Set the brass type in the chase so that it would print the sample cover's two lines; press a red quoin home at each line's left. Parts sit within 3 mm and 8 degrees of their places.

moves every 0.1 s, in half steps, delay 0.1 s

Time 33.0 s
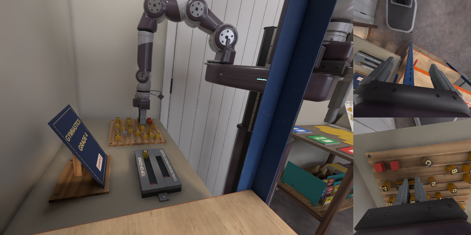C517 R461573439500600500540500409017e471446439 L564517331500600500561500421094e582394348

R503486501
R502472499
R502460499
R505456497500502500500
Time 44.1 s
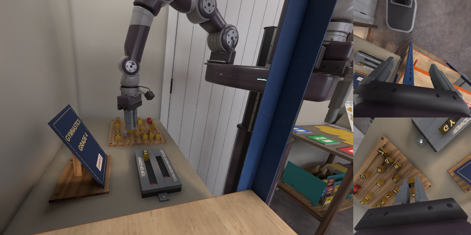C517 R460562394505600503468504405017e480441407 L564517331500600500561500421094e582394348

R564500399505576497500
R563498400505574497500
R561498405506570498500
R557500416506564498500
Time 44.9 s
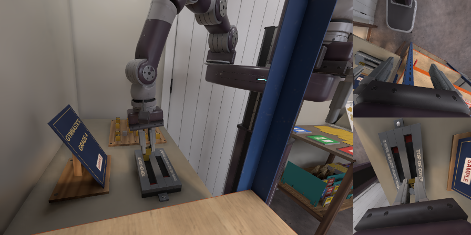C517 R482564359511599505407512466017e497446382 L565517331500600500561500421094e582394348

R500504500
hold
R501498502
hold
hold
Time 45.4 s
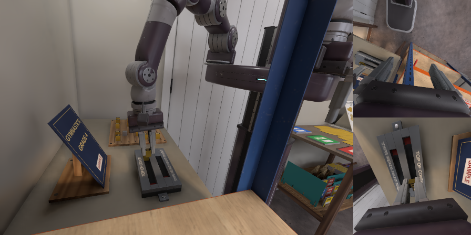C517 R482565358511599504406512467017e497447382 L565517331500600500561500421094e582394348

hold
hold
R501498504
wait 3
R500502500
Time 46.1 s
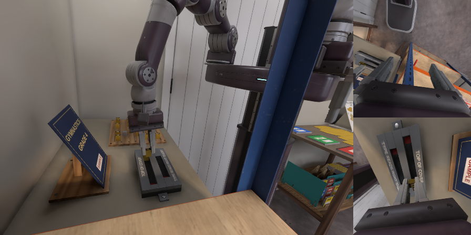C517 R482565359511599504406512467017e497447382 L565517331500600500561500421094e582394348

R500506500
R501508502
R501508502
R501510502
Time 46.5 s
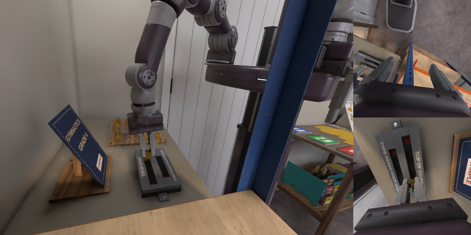C517 R482567358511599504406512467017e497449382 L565517331500600500561500421094e582394348

R501508502
R501506502
R501506502
R498506501
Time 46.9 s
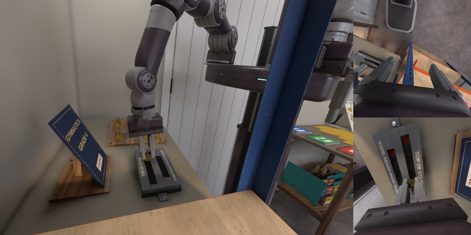C517 R482569358511599504406512467017e497450381 L565517331500600500561500421094e582394348

R496502501
R496504501
R496504501
R496506501497500507500
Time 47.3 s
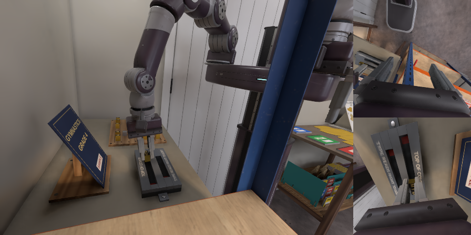C517 R482569358512599504407512467017e496452381 L565517331500600500561500421094e582394348

R498508501496500512500
R500504500495500513500
R501504502495500513500
R501504502495500511500
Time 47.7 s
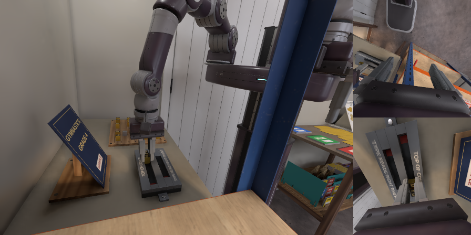C517 R482571358504600501406504467017e498451381 L565517331500600500561500421094e582394348

hold
hold
R501498502500500500500
hold
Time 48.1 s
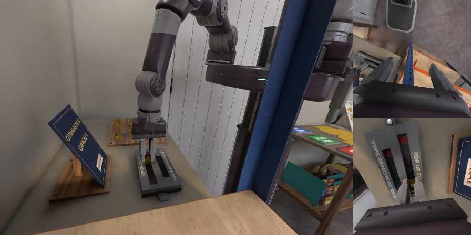C517 R482571358500600500406500467017e499450380 L565517331500600500561500421094e582394348

hold
hold
R499498503500500500510
R499500503500500500506
R500500500
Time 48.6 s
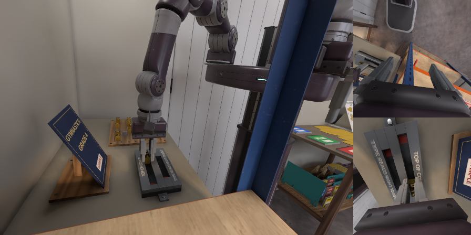C517 R482571359500600500406500466019e499450380 L565517331500600500561500421094e582394348

hold
hold
R502488503
R501476502
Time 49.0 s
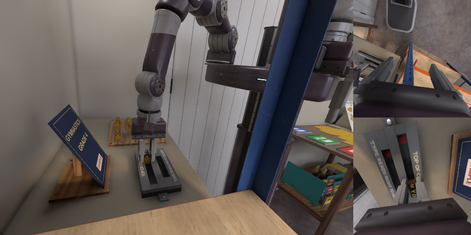C517 R481572358500600500406500466023e499451380 L565517331500600500561500421094e582394348

R499466506
R497458514500500500505
R486466533
R473482557502502499500
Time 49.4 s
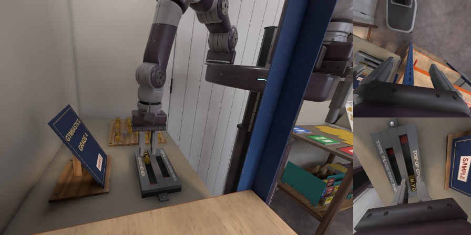C517 R481565359500600500406500466028e499444382 L565517331500600500561500421094e582394348

R463496581502504499500
R454498596500504500500
R449498607500504500500
R448498612500504500500
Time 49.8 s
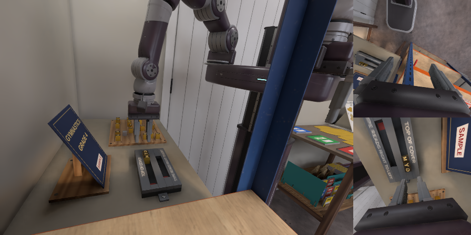C517 R473563376500600500405500468028e491440392 L565517331500600500561500421094e582394348

R448500612500504500500
R448500612
R450500611503504501500
R447498611503504501500
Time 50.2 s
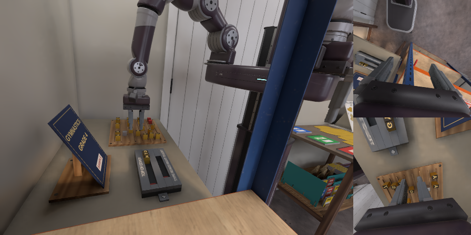C517 R462563400500600499404500471028e480439409 L565517331500600500561500421094e582394348

R449498607503504501500
R451500603501504502500
R461504585
R472506562503502501500
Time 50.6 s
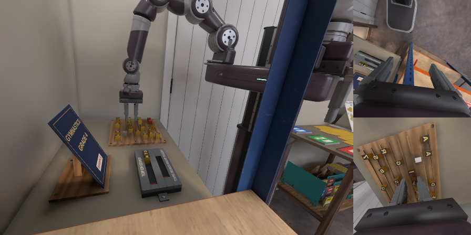C517 R449563426500600499403500474028e473441431 L564517331500600500561500421094e582394348

R484508537503502501500
R493508514
hold
hold
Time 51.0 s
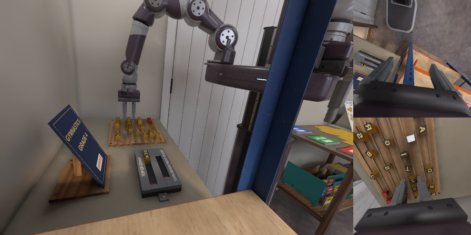C517 R446565433501600500403500475028e471443435 L564517332500600500561500421094e582394348

hold
hold
hold
hold
hold
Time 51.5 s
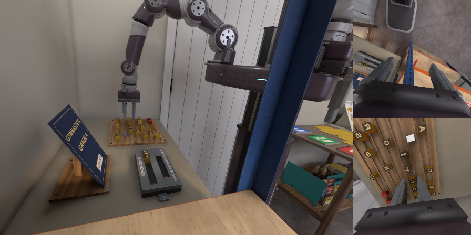C517 R446565433500600500403500475028e471443434 L564517331500600500561500421094e582394348

hold
R504510499
R504520499
R503524501
R503524501
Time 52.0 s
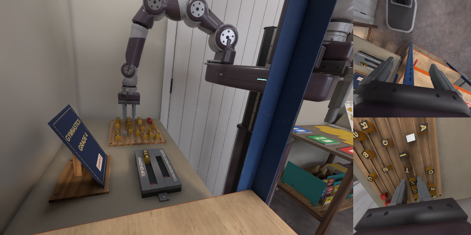C517 R446569433500600500403500475028e470446434 L564517331500600500561500421094e582394348

R502518499498500501500
R503512501
R503506501
hold
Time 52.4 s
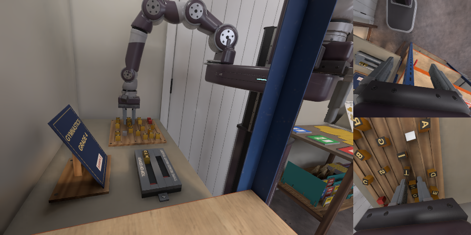C517 R446572433500600500403500475028e470449435 L564517331500600500561500421094e582394348

R502500499
R502498499500500500482
R503498501
hold
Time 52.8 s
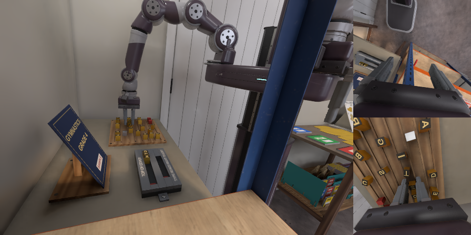C517 R446573432500600500403500475017e470450434 L564517331500600500561500421094e582394348

hold
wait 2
R502486499
R502472499
R503460501
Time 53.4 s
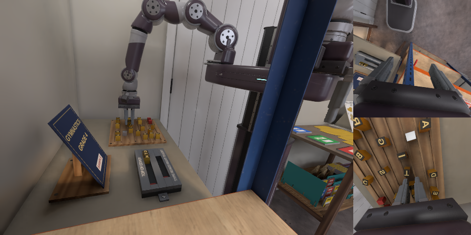C517 R446572433500600500403500475017e470449434 L564517331500600500561500421094e582394348

R505456497
R511464481
R522478461501498497500
R534490433502496496500
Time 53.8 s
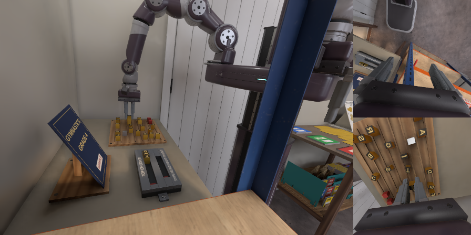C517 R447564431500600500403500475017e472441433 L564517332500600500561500421094e582394348

R544496412502496496500
R553496399502498496500
R555496393499498496500
R557498391499496496500
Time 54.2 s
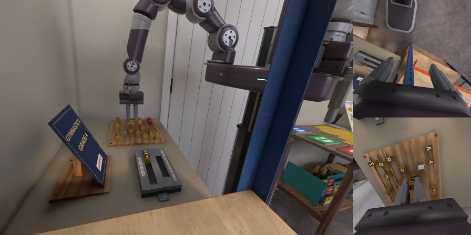C517 R457562409503600502404503473017e478439414 L564517331500600500561500421094e582394348

R557498391501496494500
R554498391501496494500
R554500391498496494500
R555500388498496494500
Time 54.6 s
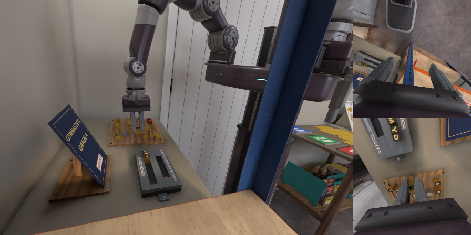C517 R467562388506600504405507470017e485440400 L565517331500600500561500421094e582394348

R554498391498496494500
R551498398499498496500
R547500408499498496500
R535506430498498497500
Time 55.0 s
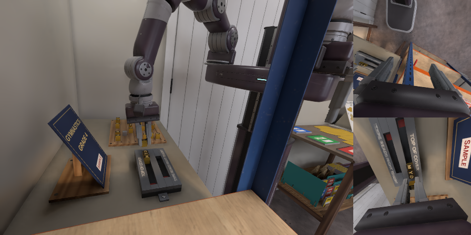C517 R479562365510599505406511468017e495444386 L565517331500600500561500421094e582394348

R524510453498498497500
R510510476
R503508493
R501504502
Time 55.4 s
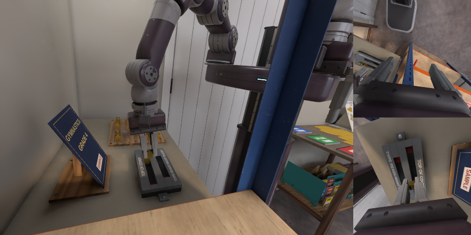C517 R484564353512599505407513466017e500449380 L565517331500600500561500421094e582394348

hold
hold
hold
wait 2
R499498503
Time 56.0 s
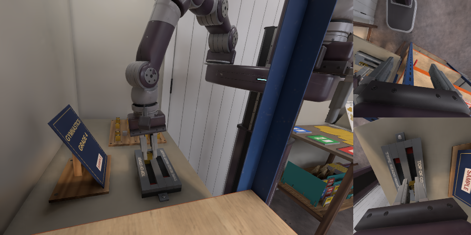C517 R484565353512599504407512466017e500449380 L565517331500600500561500421094e582394348

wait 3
R501502502
R499506503
R499508503
R499508503
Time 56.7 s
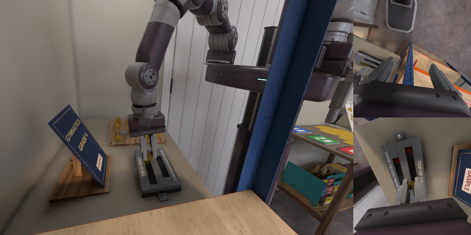C517 R484566353512599504407513466017e500450380 L565517331500600500561500421094e582394348

R501508502
R502508503
R502508503
R499506503
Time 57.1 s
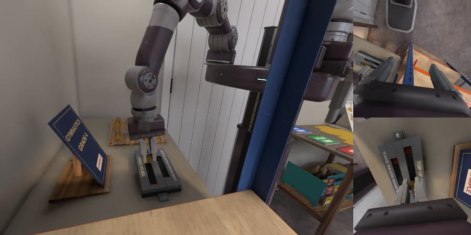C517 R484568353512599504407513466017e499452380 L565517331500600500561500421094e582394348

R498504501
R497502499
R496502501499500503500
R496504501
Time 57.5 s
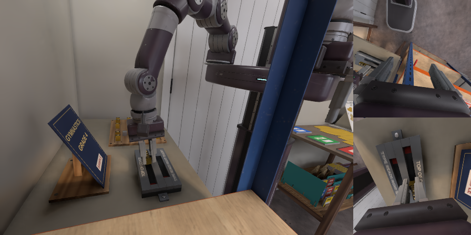C517 R484569353512599504407513466017e499453380 L565517331500600500561500421094e582394348

R498506501499500506500
R498504501495500511500
R499504503493500514500
R499504506495500513500
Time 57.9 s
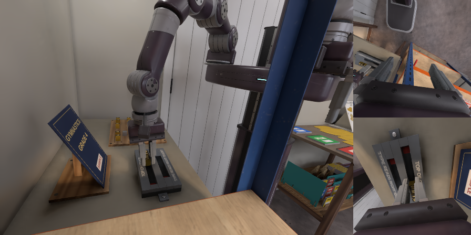C517 R483571353507600503406508467017e500453379 L565517331500600500561500421094e582394348

R498502508497500509500
R500500510
R498500511
hold
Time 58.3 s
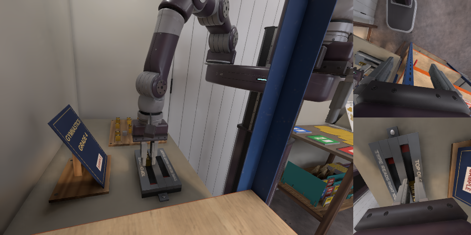C517 R483572354500600500406500467017e501452379 L565517331500600500561500421094e582394348

R499502506
hold
R501502504
hold
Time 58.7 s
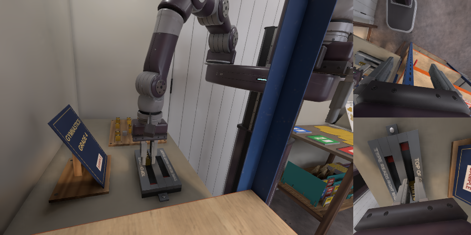C517 R483572355500600500406500467017e501452379 L565517331500600500561500421094e582394348

hold
R499498503
hold
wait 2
R501498502498500501510
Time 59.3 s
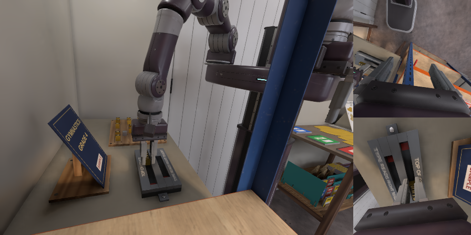C517 R483572355501600500406501467017e501452379 L565517331500600500561500421094e582394348

R501498502498500501506
hold
R499486503
R501472504
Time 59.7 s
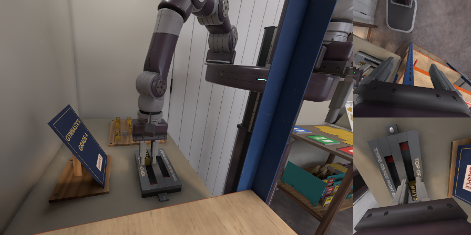C517 R483571355500600500406500467023e501451380 L565517331500600500561500421094e582394348

R497462509
R490458514501500502505
R473470528
R455488547502500499500
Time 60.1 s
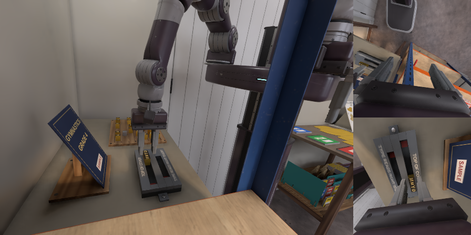C517 R481563357499600500406499467028e501445382 L565517331500600500561500421094e582394348

R437496564
R426498576
R422500584500500500500
R422500584
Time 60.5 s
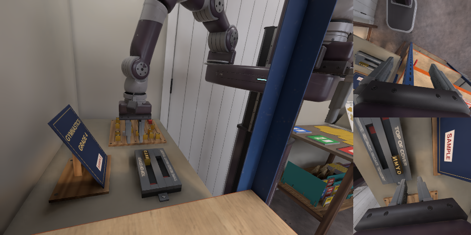C517 R466563372500600500406500466028e491443391 L564517331500600500561500421094e582394348

R426498579
R431498573
R445504559
R462508540
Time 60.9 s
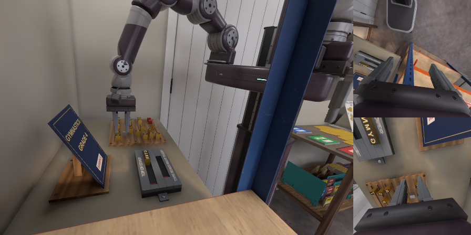C517 R451563389500600500406500467028e481444404 L565517331500600500561500421094e582394348

R479508522
R494508509
hold
hold
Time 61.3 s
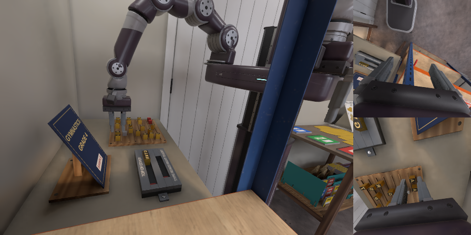C517 R446565393500600500406500466028e478447408 L564517331500600500561500421094e582394348

hold
hold
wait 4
R503510498498502501500
R503522498
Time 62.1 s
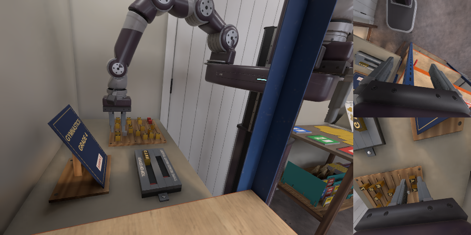C517 R446565393500600500406500467028e478447408 L564517331500600500561500421094e582394348

R503526501
R503524501
R501520502
R503514501
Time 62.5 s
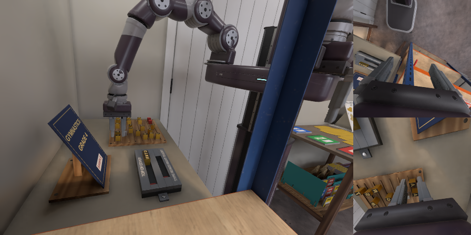C517 R447571393500600500405500467028e477453407 L564517331500600500561500421094e582394348

R503506501
hold
R501500502
R500500500500500500482
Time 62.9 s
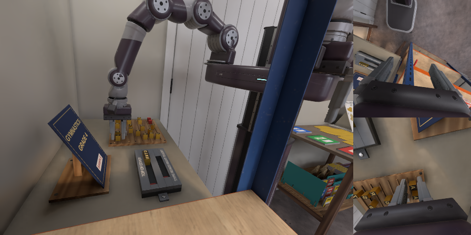C517 R447573393500600500405500467028e477454407 L565517331500600500561500421094e582394348

hold
hold
hold
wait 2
R501484502
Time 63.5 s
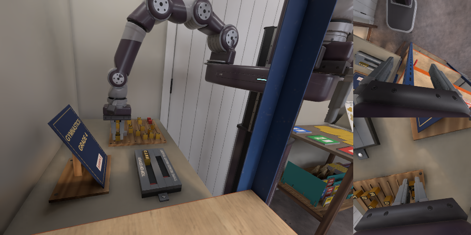C517 R447573393500600500405500467017e476454407 L564517331500600500561500421094e582394348

R503470501
R503460501
R506456498
R515464487501500497500
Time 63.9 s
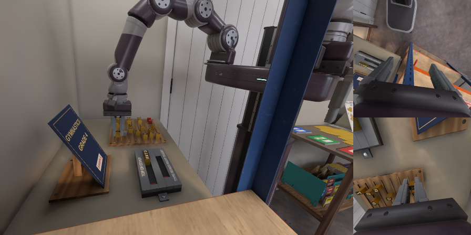C517 R447568393499600500405499467017e477449407 L564517331500600500561500421094e582394348

R529478471
R547488451502500496500
R562494434503500493500
R574498424503500493500
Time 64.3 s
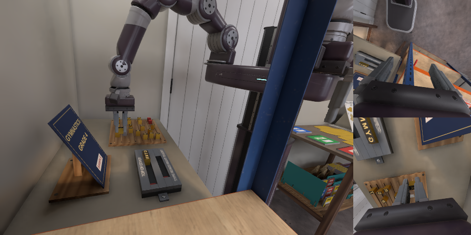C517 R454562384502600501405502467017e483444400 L564517331500600500561500421094e582394348

R579498420501498494500
R579498420500498493500
R579498420502500492500
R572500425502500492500
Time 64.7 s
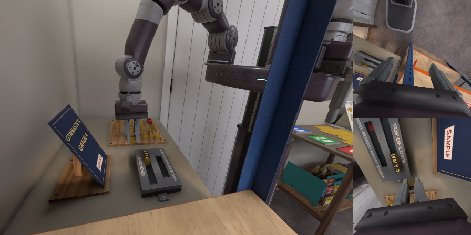C517 R469562368506600503406507467017e491445390 L565517331500600500561500421094e582394348

R565502432500500493500
R550506449499500496500
R532510466
R516510484499500498500
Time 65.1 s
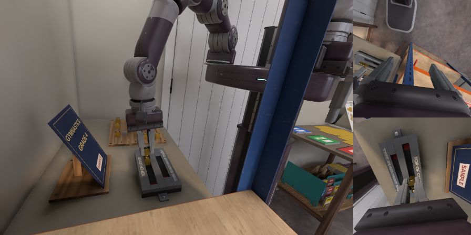C517 R483563354510599504406511467017e500448381 L565517331500600500561500421094e582394348

R505508497
hold
hold
hold
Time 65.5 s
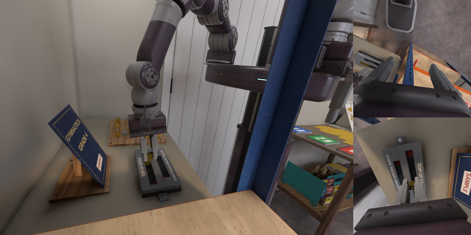C517 R485565351511599504406512467017e501450379 L565517331500600500561500421094e582394348

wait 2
R501500502
R501506504
R501508504
R499508503
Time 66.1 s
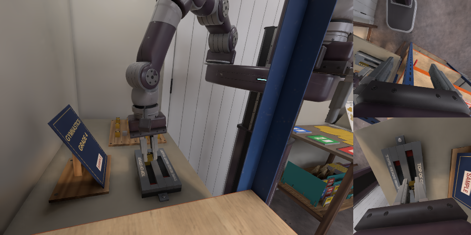C517 R485566351511599504406512467017e501450379 L565517331500600500561500421094e582394348

R501508502
R501508502
R501508502
R499506503
